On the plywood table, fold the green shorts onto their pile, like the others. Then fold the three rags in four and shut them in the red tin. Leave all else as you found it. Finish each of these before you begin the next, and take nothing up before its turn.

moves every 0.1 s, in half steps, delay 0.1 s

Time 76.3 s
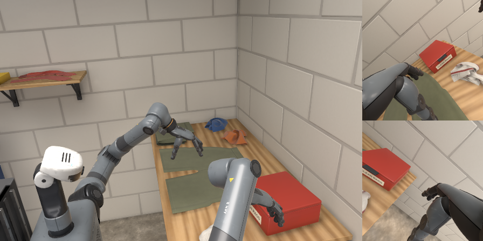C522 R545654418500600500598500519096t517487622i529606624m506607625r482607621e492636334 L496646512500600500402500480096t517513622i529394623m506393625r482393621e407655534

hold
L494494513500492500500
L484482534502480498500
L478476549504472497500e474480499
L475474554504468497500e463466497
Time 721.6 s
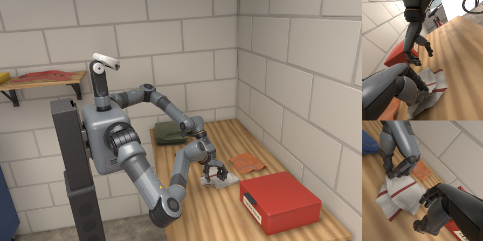C522 R527697542500600500589500545044t517517623i526577624m506577624r485577621e474664446 L521695576500600500445500584000t515463624i524451624m506451624r487453621e443614646

R502520500477506511500
R502522502474506514500
R503522504474506514500
R500522502474506514500
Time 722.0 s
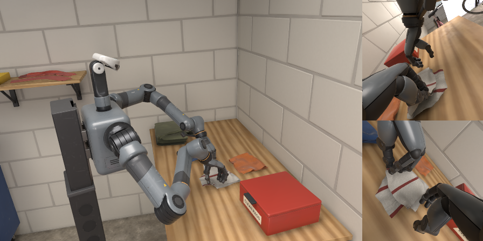C522 R527701541492599485590514541044t517517623i526577624m506577624r485577621e481665454 L521695576500600500445500584000t515463624i524451624m506451624r487453621e443614646

R500522500476506513500
R500520500485504508500
R500516500
R500516500
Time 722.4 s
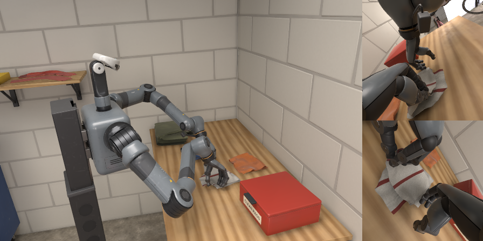C522 R527705541484594472590526535044t517517623i526577624m506577624r485577621e485666460 L521695576500600500445500584000t515463624i524451624m506451624r487453621e443614646

R500516500
hold
R500502500
hold
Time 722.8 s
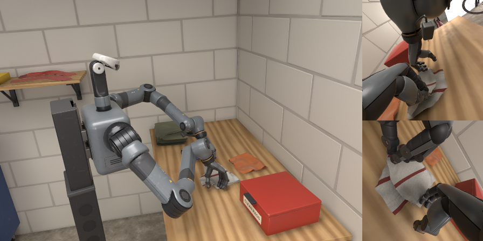C522 R527707541484595472590526535044t517517623i526576624m506577624r485577621e484666460 L521695576500600500445500584000t515463624i524451624m506451624r487453621e443614646

R500502498498500500500
Ri500501501
hold
hold
L494500497
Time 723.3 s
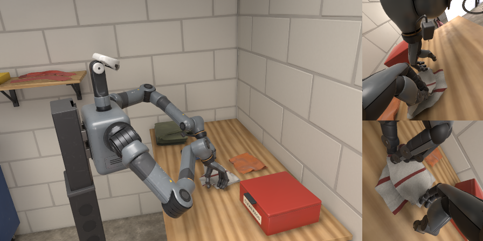C522 R527707541484594471590526535044t517517623i526576625m506577624r485577621e485666460 L521695576500600500445500584000t515463624i524451624m506451624r487453621e443614646

Ri500502500 L485502494
L481504492
L481504492
L483506492
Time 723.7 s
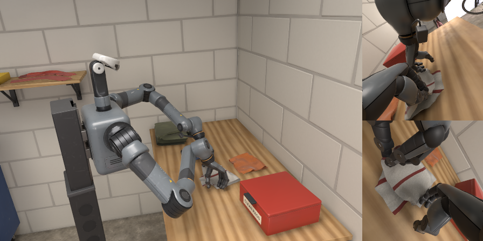C522 R527707541484594471590526535044t517517623i526576625m506577624r485577621e485666460 L518695575500600500445500584000t515463624i524451624m506451624r487453621e442614647

Ri500502500 L483506492
L483504492
Ri500503500 L483504494e496494503
L483508494
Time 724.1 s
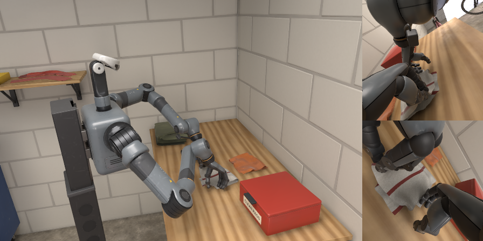C522 R527707541484594471590526535044t517517623i526576625m506577624r485577621e485666460 L514697573500600500445500584000t515463624i524451624m506451624r487453621e441613648

R500502500 L487510494
L489512493
L489512493
L487512494
